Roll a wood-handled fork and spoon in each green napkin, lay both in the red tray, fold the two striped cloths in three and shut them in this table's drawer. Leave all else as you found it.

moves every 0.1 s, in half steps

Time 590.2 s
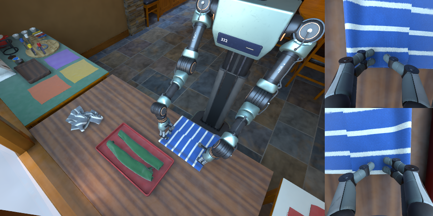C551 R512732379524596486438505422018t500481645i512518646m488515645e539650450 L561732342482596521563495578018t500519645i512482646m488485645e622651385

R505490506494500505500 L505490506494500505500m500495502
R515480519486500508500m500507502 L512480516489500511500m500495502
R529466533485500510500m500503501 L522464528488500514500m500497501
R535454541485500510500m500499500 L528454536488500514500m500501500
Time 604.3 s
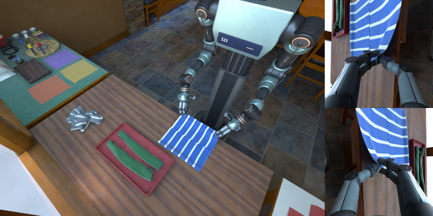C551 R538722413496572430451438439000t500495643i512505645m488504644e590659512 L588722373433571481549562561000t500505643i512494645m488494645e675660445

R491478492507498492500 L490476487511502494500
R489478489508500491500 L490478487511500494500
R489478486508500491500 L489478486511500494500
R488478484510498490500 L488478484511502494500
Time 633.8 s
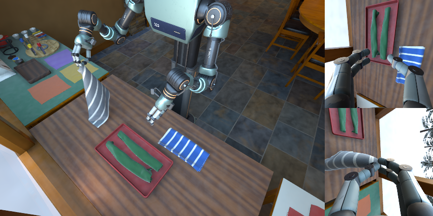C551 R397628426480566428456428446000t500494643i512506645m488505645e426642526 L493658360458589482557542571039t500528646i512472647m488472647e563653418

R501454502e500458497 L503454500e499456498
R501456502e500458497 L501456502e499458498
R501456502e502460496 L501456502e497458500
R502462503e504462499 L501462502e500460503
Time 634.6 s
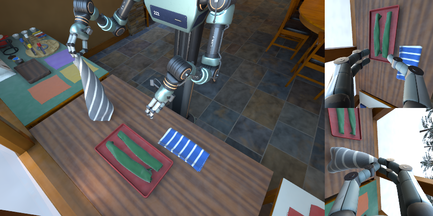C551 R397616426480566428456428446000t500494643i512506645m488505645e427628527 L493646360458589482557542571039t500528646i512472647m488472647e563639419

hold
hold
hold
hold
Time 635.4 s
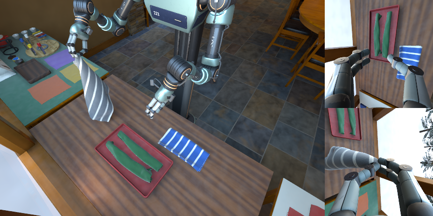C551 R397616426480566428456428446000t500494643i512506645m488505645e426628527 L493646360458589482557542571039t500528646i512472647m488472647e563639418

B475500500
B459500501
B447500501
B441501501
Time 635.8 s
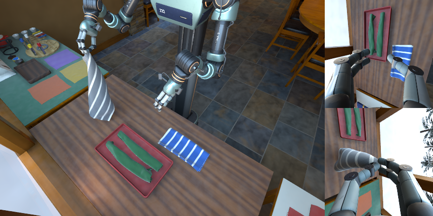C551 R406617435481567428456429445000t500494643i512506645m488505645e435627539 L502646370458589482557541571039t500528646i512472647m488472647e573639430

B443501501
B451501501
B464500500
R489506483 B480500500
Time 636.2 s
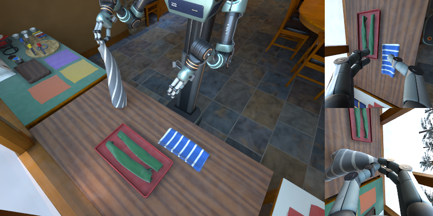C551 R422615454480566427457428446000t500494643i512506645m488505645e449628554 L518645389458588481557543571039t500528646i512472647m488472647e586639446

hold
hold
hold
hold
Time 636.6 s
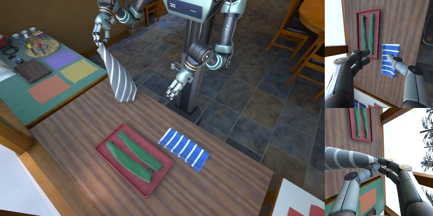C551 R420617453481567428456428445000t500494643i512506645m488505645e450628554 L516646387458589482557541571039t500528646i512472647m488472647e587639447

hold
hold
hold
hold
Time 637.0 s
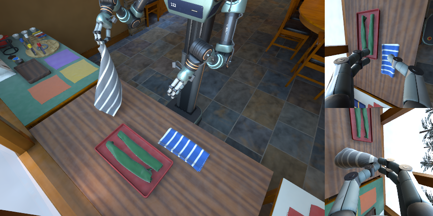C551 R421616454480566428457428446000t500494643i512506645m488505645e450628555 L518645389458589481557542571039t500528646i512472647m488472647e587639447

hold
hold
hold
hold
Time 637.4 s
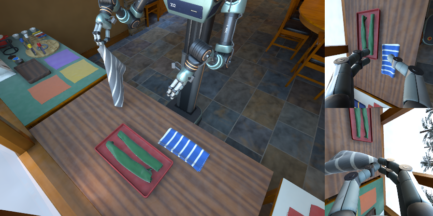C551 R421616453481566428457428446000t500494643i512506645m488505645e450628555 L517646388458589481557542571039t500528646i512472647m488472647e587639447

hold
hold
hold
hold
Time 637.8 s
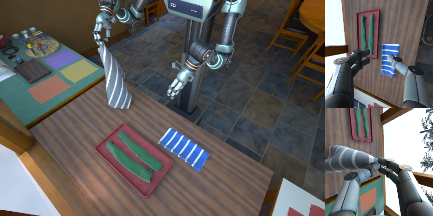C551 R421616454481566428457428446000t500494643i512506645m488505645e450628555 L517646389458589481557542571039t500528646i512472647m488472647e587639447

hold
hold
hold
hold
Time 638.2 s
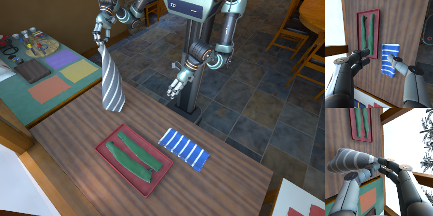C551 R421616454481566428457428446000t500494643i512506645m488505645e450628555 L517646389458589481557542571039t500528646i512472647m488472647e587639447

hold
hold
hold
hold
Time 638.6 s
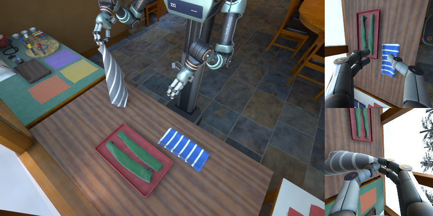C551 R421616454481566428457428446000t500494643i512506645m488505645e450628555 L517646389458589481557542571039t500528646i512472647m488472647e587639447

hold
hold
hold
hold
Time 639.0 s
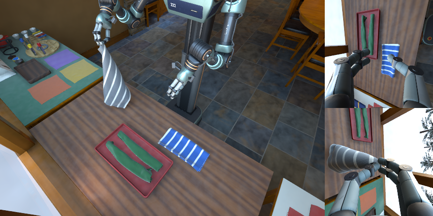C551 R421616454481566428457428446000t500494643i512506645m488505645e450628555 L517646389458589481557542571039t500528646i512472647m488472647e587639447

hold
hold
hold
hold
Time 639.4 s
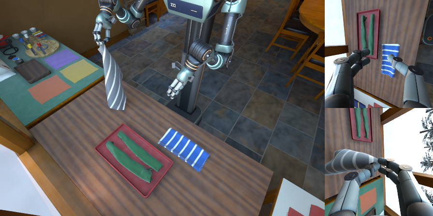C551 R421616454481566428457428446000t500494643i512506645m488505645e450628555 L517646389458589481557542571039t500528646i512472647m488472647e587639447

hold
hold
hold
hold
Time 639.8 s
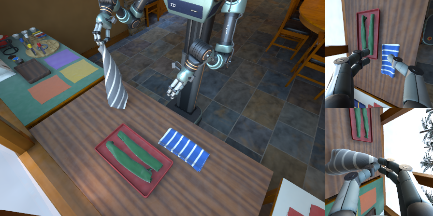C551 R421616454481566428457428446000t500494643i512506645m488505645e450628555 L517646389458589481557542571039t500528646i512472647m488472647e587639447

hold
hold
hold
hold
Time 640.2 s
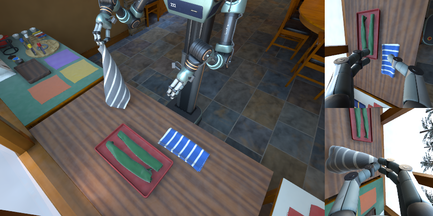C551 R421616454481566428457428446000t500494643i512506645m488505645e450628555 L517646389458589481557542571039t500528646i512472647m488472647e587639447

hold
hold
hold
hold
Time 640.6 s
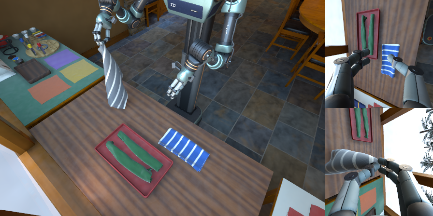C551 R421616454481566428457428446000t500494643i512506645m488505645e450628555 L517646389458589481557542571039t500528646i512472647m488472647e587639447

hold
hold
hold
hold
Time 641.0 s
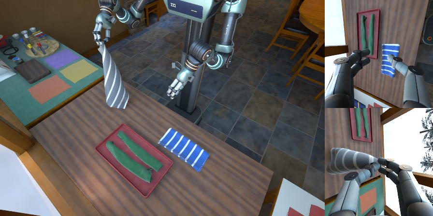C551 R421616454481566428457428446000t500494643i512506645m488505645e450628555 L517646389458589481557542571039t500528646i512472647m488472647e587639447

hold
hold
hold
hold
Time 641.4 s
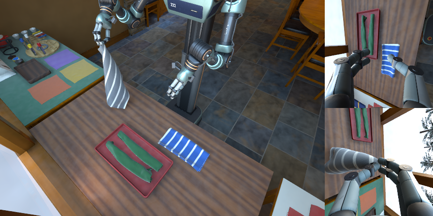C551 R421616454481566428457428446000t500494643i512506645m488505645e450628555 L517646389458589481557542571039t500528646i512472647m488472647e587639447

hold
hold
hold
hold
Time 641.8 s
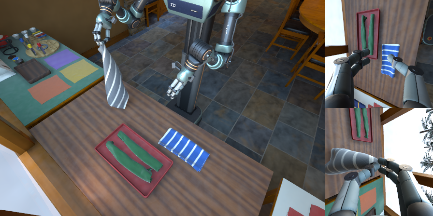C551 R421616454481566428457428446000t500494643i512506645m488505645e450628555 L517646389458589481557542571039t500528646i512472647m488472647e587639447

hold
hold
hold
hold
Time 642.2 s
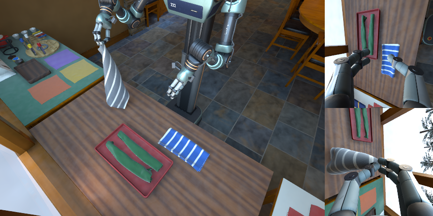C551 R421616454481566428457428446000t500494643i512506645m488505645e450628555 L517646389458589481557542571039t500528646i512472647m488472647e587639447

hold
hold
hold
hold
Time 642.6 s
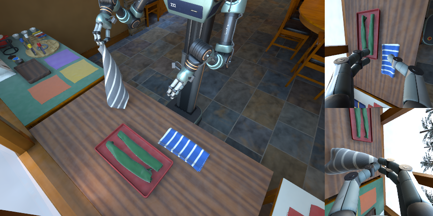C551 R421616454481566428457428446000t500494643i512506645m488505645e450628555 L517646389458589481557542571039t500528646i512472647m488472647e587639447

hold
hold
hold
hold
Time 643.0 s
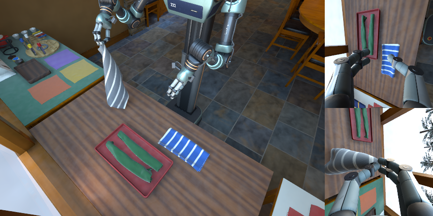C551 R421616454481566428457428446000t500494643i512506645m488505645e450628555 L517646389458589481557542571039t500528646i512472647m488472647e587639447

hold
hold
hold
hold
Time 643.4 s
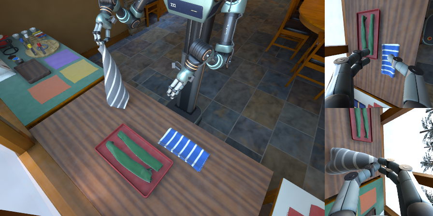C551 R421616454481566428457428446000t500494643i512506645m488505645e450628555 L517646389458589481557542571039t500528646i512472647m488472647e587639447

hold
hold
hold
hold
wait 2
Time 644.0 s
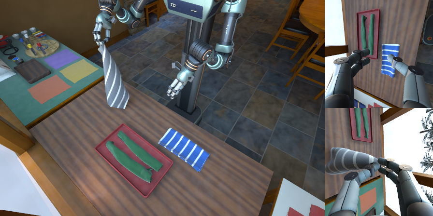C551 R421616454481566428457428446000t500494643i512506645m488505645e450628555 L517646389458589481557542571039t500528646i512472647m488472647e587639447

hold
hold
hold
hold
hold
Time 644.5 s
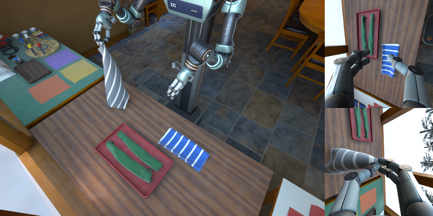C551 R421616454481566428457428446000t500494643i512506645m488505645e450628555 L517646389458589481557542571039t500528646i512472647m488472647e587639447

R504496502500498503500
R507490499500490513500 L504504505504500505500t500501500
R512484496500480523500 L503510508509500508500i500499500m500499500
R515480493501474527500 L505514509512500509500
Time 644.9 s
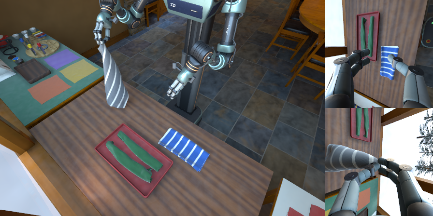C551 R422614453480565426470424442000t500494643i512506645m488505645e450628555 L517647389455588485556541572040t500529646i512472647m488472647e590638447

R517480492501474527500 L505512509510500510500t500501500
R517480492501474530500 L503512510511500511500
R515482493501474530500 L503512510511498511500t500502500i500499500m500499500
R515482493501474530500 L503512510512498509500
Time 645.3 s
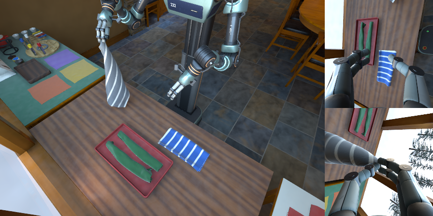C551 R425611451482561423497422438000t500494643i512505645m488505645e451629552 L517650391449586491552539576042t500530646i512471647m488471647e597638445

R515482493499474528500 L501512512512500509500i500498500m500499500
R515482493499476528500 L500510510510500510500
R515482493499474528500 L500510510511500511500m500499500
R515482493499474528500 L502510509510500510500
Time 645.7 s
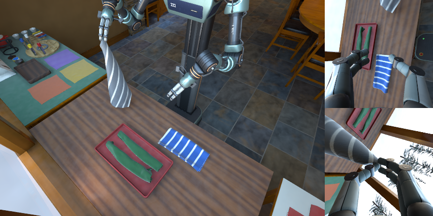C551 R428607449484558420525424440000t500494643i512505645m488505645e452630550 L517652393443582498550536579044t500531646i512470647m488470647e602637445

R515482493501474530500 L502512509510500510500t500501500m500499500
R515482493501476530500 L500512510510498510500
R515482490501474530500 L501510512511498511500i500499500m500498500
R515484490501474527500 L499510511511500511500
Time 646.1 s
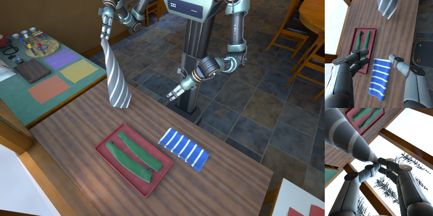C551 R431604447487555417550432447000t500494643i512505645m488505645e453630547 L517655395438578504546533582046t500532646i512469647m488469647e607636445

R517484492501474527500 L500510510510500510500t500501500
R515484493499474528500 L499512511512500509500
R515484493501474530500 L499510511512500509500t500502500i500499500
R515484493501476530500 L499510511510500510500
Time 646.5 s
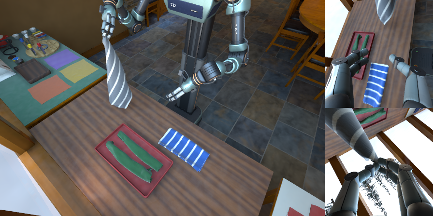C551 R434601445491553416572445458000t500494643i512505645m488505645e453631544 L516657397433573510544529585048t500533646i512469647m488468647e609635446

R517484492499476528500 L499508511510500510500i500498500m500499500
R517486492501474527500 L499510511510498510500
R517486492501474527500 L499510511510498510500
R517486492498476530500 L499510511510500510500
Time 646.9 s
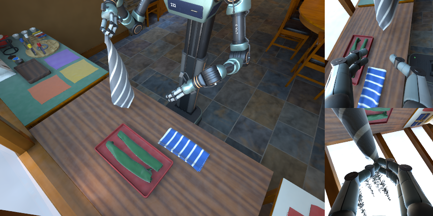C551 R437598443496552415588461472000t500494643i512505645m488505645e454631539 L515660399428568515542526587049t500534646i512467647m488468647e612635447

R517486492496478531500 L499508511510500510500
R518486494495478532500 L497508512511500511500
R518486494495478532500 L497510512511500511500
R518488494495480532500 L496510511510500510500
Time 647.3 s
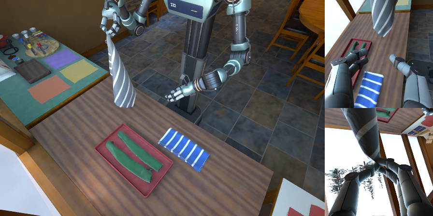C551 R440596440498548413598482488000t500494643i512505645m488505645e457632535 L514662401423561520540522589050t500534646i512467647m488468647e613635448

R517488492495480532500 L494508512512500509500
R517488492494478531500 L494508512512500509500
R518488491494478531500 L494508512510498510500
R518488491495478532500 L496508514510498510500
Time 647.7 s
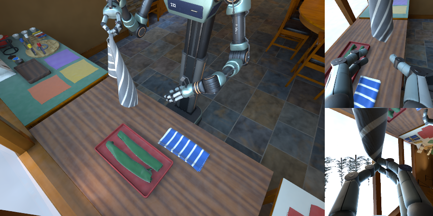C551 R444594438501545411600504503000t500494643i512504645m488505645e461633532 L513664404419554524538517591050t500534646i512467647m488468647e612636450

R518488491495478532500 L496508514510500510500
R518488491495478532500 L496510514510500510500
R518488491495480532500 L493508513510500510500
R518488494495480532500t500515492 L494508515512500509500
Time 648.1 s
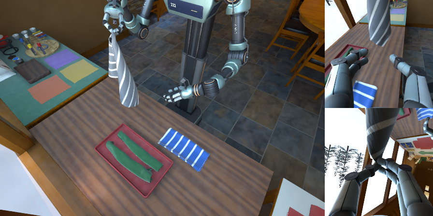C551 R447592436505542409595527517000t500495643i512504645m488505645e465634527 L511666406416546528537513592050t500534646i512467647m488467647e611637452

R519488492495478529500 L493508513512500509500
R518488491495478529500 L493508513510500510500
R518488491495478532500 L493506513511498511500
R518490491495478532500 L493506513510498510500
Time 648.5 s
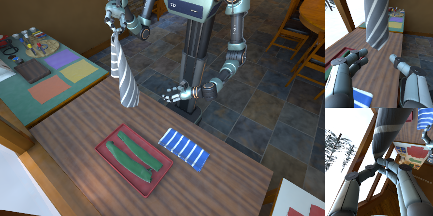C551 R451590433510541409582548530000t500495643i512504645m488505645e467634522 L510667409413538531536507593050t500534646i512467647m488467647e610638453

R519490492495478532500 L494508515510500510500
R519490492494480531500 L491508515510500510500
R518490491494480531500 L491508515512500509500
R518490491496478531500 L491506515510500510500
